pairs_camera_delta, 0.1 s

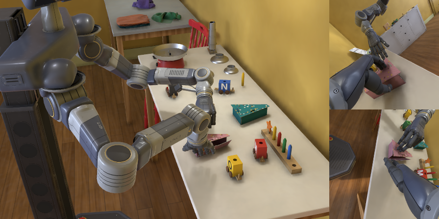R 96 195 1273, 0 96 27, 22 -26 94, 28, tips 56 104 75, 26 144 97, 5 150 106, -17 145 97, -40 123 85. L 135 92 1455, 2 99 11, 9 -11 99, 55, tips 15 -12 125, 24 -82 125, 7 -82 125, -10 -40 66, -21 -39 59. Base. Camera 876, -6 -86 -50

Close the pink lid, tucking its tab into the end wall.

R: position x=+32 y=-1 z=+1 rotation rx=-0.2 ry=-7.6 rz=-4.8 grip=+1 thumb thumb_x=+0 thumb_y=+0 thumb_z=+1 index index_x=+0 index_y=-1 index_z=+0 middle middle_x=+0 middle_y=+3 middle_z=-5 | L: position x=+0 y=+1 z=+1 rotation rx=-1.7 ry=+1.0 rz=+0.4 grip=+1 thumb thumb_x=+0 thumb_y=+0 thumb_z=+0 index index_x=+0 index_y=+1 index_z=+0 middle middle_x=+0 middle_y=+1 middle_z=+0 ring ring_x=+0 ring_y=+0 ring_z=+0 little little_x=+0 little_y=+0 little_z=+0 | base forward=+0 left=+0 turn_left=+0.0
